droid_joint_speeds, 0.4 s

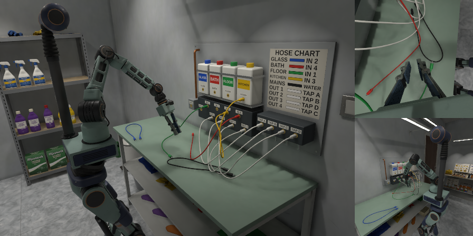R joints -58 44 -55 117 12 30 71, 499 -13 152, 19 -44 -88, -92 -39 0, 23. Torso joints 399. Base. Camera -203 -1215 700, 48 82 -32, 85 -53 -6

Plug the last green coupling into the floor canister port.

[-0.06, 0.28, 0.02, 0.06, 0.29, 0.15, 0.51, 0.84, 0.000, 0.000, 0.000, 0.000]
